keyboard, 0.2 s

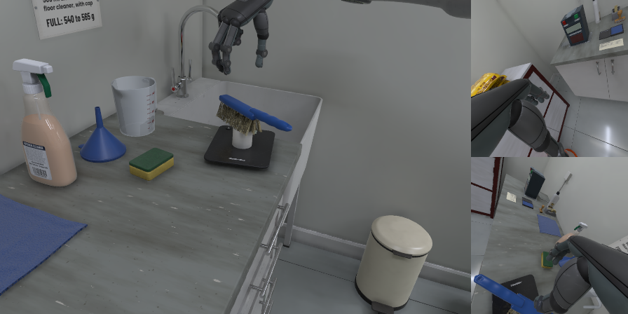R 28 213 817, 1 100 1, -82 2 -57, 79, tips 18 7 148, 29 104 149, 7 104 149, -12 48 78, -26 46 71. L 335 227 -197, 0 100 0, 91 0 42, 114, tips 18 13 147, 25 -124 148, 5 -124 149, -15 -125 145, -33 -123 122. Camera 468, 3 49 87, 100 -5 0

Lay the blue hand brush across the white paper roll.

-
